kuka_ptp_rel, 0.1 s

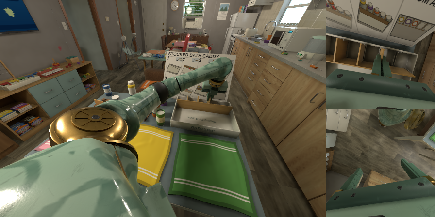R joints 141 62 -101 117 -109 129 -170, 400 -286 238, 0 0 -100, 0 100 0, 110. L joints 78 46 -47 73 93 -125 -75, 631 440 77, 22 23 -95, 74 -67 1, 3. Torso joints 256. Base. Head 62 38. Camera 142 76 433, 37 70 -61, 88 -47 0

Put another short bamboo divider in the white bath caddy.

L: PTP_REL {A1 -0.22, A2 0.01, A3 -0.01, A4 0.08, A5 -0.19, A6 0.26, A7 -0.05}
L: GRIP(0.1)
